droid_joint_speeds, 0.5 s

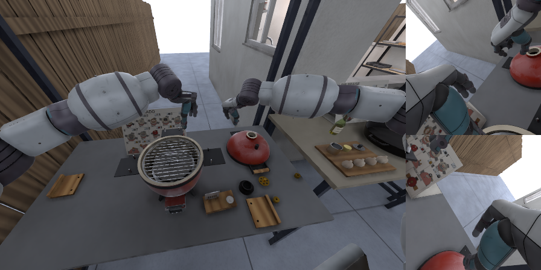R joints 110 71 -97 111 51 -60 38, 723 -416 287, 6 -27 -96, 99 15 2, 27, tips 21 25 153, 22 91 155, 9 54 93. L joints 103 20 -80 97 60 -70 41, 725 -166 350, 0 0 -100, -79 62 0, 88, tips 21 -4 154, 34 -112 155, 9 -112 155. Torso joints 497. Base. Head -21 41. Camera 182 -30 733, 70 -27 -66, -36 -93 0

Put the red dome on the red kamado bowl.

[0.00, 0.00, 0.00, 0.01, 0.00, 0.00, 0.00, 0.77, 0.000, 0.000, 0.000, 0.000, 0.000, 0.000, 0.000, 0.000, 0.000, 0.00, 0.00, 0.00, 0.01, 0.00, 0.00, 0.00, 0.26, 0.000, 0.000, 0.000, 0.000, 0.000, 0.000, 0.000, 0.000, 0.000, 0.000, 0.119, 0.083, -0.552, 0.00, 0.00]
